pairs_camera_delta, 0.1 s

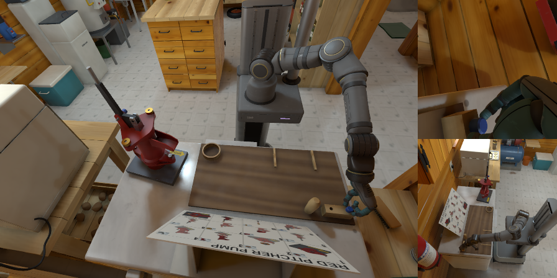R 446 220 624, -15 70 70, 37 70 -61, 10, tips 13 23 104, 13 55 105, 5 37 62. Base. Camera 722, -9 -63 -78

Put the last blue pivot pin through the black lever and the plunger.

position x=+0 y=+0 z=+0 grip=-5 thumb thumb_x=+0 thumb_y=+2 thumb_z=+0 index index_x=+0 index_y=-5 index_z=+0 middle middle_x=+0 middle_y=+0 middle_z=-1 | base forward=+0 left=+0 turn_left=+0.0
